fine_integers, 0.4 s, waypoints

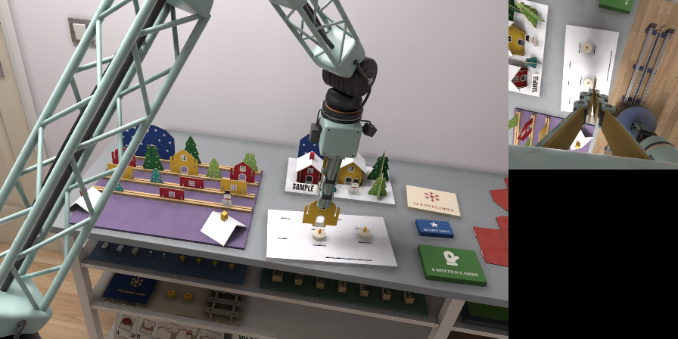R 646 -451 167, 0 1 -100, -99 -13 -1, 1. Camera -255 -398 857, 81 12 -57, 18 -98 5
64635,-45127,16695,-23548,20621,63,99

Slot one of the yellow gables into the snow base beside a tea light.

63801,-46072,11867,-23670,20726,-2,0
